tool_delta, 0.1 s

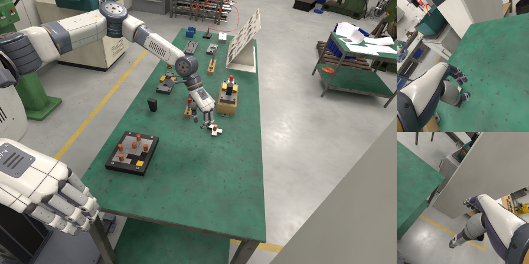R -197 362 198, 0 100 0, 99 0 -17, 96, tips 15 -12 123, 21 106 124, 4 106 125, -13 107 122, -28 104 102. L 59 592 699, -1 100 -1, -74 0 68, 25, tips 15 -27 124, 24 -67 125, 6 -67 125, -10 -40 66, -21 -39 60. Camera 677, 6 68 73, 100 -9 0

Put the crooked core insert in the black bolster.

R500500500 L450484503500498473500t500500500i500500500m500500500l500500500
